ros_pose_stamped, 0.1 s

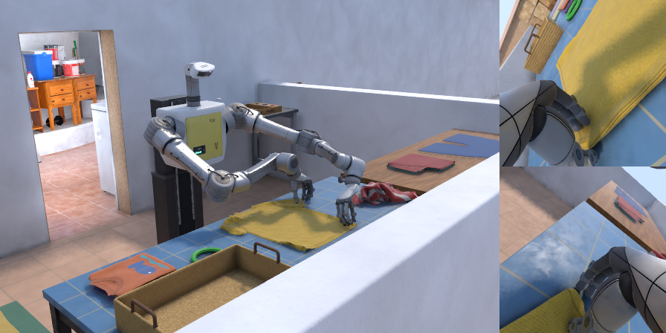R 486 258 18, 0 0 -100, 0 100 0, 41, tips 14 22 134, 25 80 136, 6 79 135, -11 80 131. L 806 180 19, 35 -1 -94, 1 100 -1, 36, tips 14 -25 134, 24 -76 135, 6 -77 135, -11 -77 131. Base. Camera 1850 -1432 810, -68 68 -28, 71 70 -3
right_pose: {position: {x: 0.4864, y: 0.2581, z: 0.0176}, orientation: {x: 0.002, y: 1.000, z: 0.000, w: 0.001}}
right_gripper: {position: 0.0412}
right_thumb: {thumb_x: 0.0139, thumb_y: 0.0222, thumb_z: 0.1343}
right_index: {index_x: 0.0252, index_y: 0.0798, index_z: 0.1357}
right_middle: {middle_x: 0.0061, middle_y: 0.0794, middle_z: 0.1355}
right_ring: {ring_x: -0.0114, ring_y: 0.0798, ring_z: 0.1311}
left_pose: {position: {x: 0.8065, y: 0.1804, z: 0.0194}, orientation: {x: 0.002, y: 0.984, z: -0.004, w: 0.176}}
left_gripper: {position: 0.0356}
left_thumb: {thumb_x: 0.0143, thumb_y: -0.0248, thumb_z: 0.1341}
left_index: {index_x: 0.0245, index_y: -0.0761, index_z: 0.1354}
left_middle: {middle_x: 0.0063, middle_y: -0.0771, middle_z: 0.1352}
left_ring: {ring_x: -0.0114, ring_y: -0.0775, ring_z: 0.1313}
base: {forward: 0.0000, left: 0.0000, turn_left: 0.000}

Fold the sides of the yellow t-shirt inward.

right_pose: {position: {x: 0.4854, y: 0.2581, z: 0.0156}, orientation: {x: 0.002, y: 1.000, z: 0.000, w: 0.001}}
right_gripper: {position: 0.0414}
right_thumb: {thumb_x: 0.0143, thumb_y: 0.0219, thumb_z: 0.1343}
right_index: {index_x: 0.0251, index_y: 0.0799, index_z: 0.1357}
right_middle: {middle_x: 0.0061, middle_y: 0.0795, middle_z: 0.1354}
left_pose: {position: {x: 0.8053, y: 0.1810, z: 0.0148}, orientation: {x: 0.002, y: 0.985, z: -0.002, w: 0.175}}
left_gripper: {position: 0.0361}
left_thumb: {thumb_x: 0.0142, thumb_y: -0.0245, thumb_z: 0.1342}
left_index: {index_x: 0.0247, index_y: -0.0769, index_z: 0.1357}
left_middle: {middle_x: 0.0062, middle_y: -0.0770, middle_z: 0.1359}
left_ring: {ring_x: -0.0114, ring_y: -0.0774, ring_z: 0.1314}
base: {forward: 0.0000, left: 0.0001, turn_left: 0.000}
